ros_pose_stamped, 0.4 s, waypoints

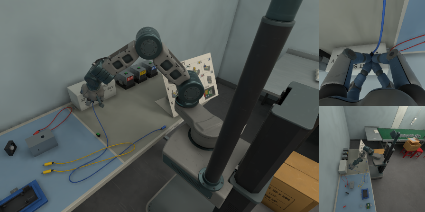R 670 199 119, 57 -11 -81, 69 60 41, 4, tips 0 -15 154, 13 0 154, 0 8 151, -8 0 151. Base. Camera -137 555 735, 51 -59 -63, -73 -68 5
pose: {position: {x: 0.6704, y: 0.1990, z: 0.1193}, orientation: {x: 0.439, y: 0.845, z: 0.089, w: 0.293}}
gripper: {position: 0.0041}
thumb: {thumb_x: 0.0000, thumb_y: -0.0148, thumb_z: 0.1538}
index: {index_x: 0.0132, index_y: 0.0000, index_z: 0.1540}
middle: {middle_x: 0.0000, middle_y: 0.0083, middle_z: 0.1514}
ring: {ring_x: -0.0082, ring_y: 0.0000, ring_z: 0.1512}
base: {forward: 0.0000, left: 0.0000, turn_left: 0.000}

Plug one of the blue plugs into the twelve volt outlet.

pose: {position: {x: 0.7008, y: 0.2056, z: 0.1196}, orientation: {x: 0.368, y: 0.878, z: 0.120, w: 0.283}}
gripper: {position: 0.0000}
thumb: {thumb_x: 0.0000, thumb_y: 0.0092, thumb_z: 0.1369}
index: {index_x: -0.0232, index_y: 0.0000, index_z: 0.1235}
middle: {middle_x: 0.0000, middle_y: -0.0220, middle_z: 0.1250}
ring: {ring_x: 0.0220, ring_y: 0.0000, ring_z: 0.1253}
base: {forward: 0.0000, left: 0.0000, turn_left: -0.001}
